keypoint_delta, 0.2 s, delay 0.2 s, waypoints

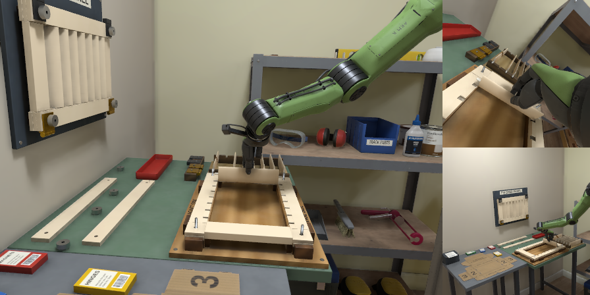R 90 285 943, 1 98 19, 5 -19 98, 0, tips 15 39 124, 23 55 125, 6 54 125, -10 43 56. Base. Camera 364, 1 23 97, 100 -4 0

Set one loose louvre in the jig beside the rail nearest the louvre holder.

R500520504499501499498503490t502519492i499490496m499490495r500500500 B500500500
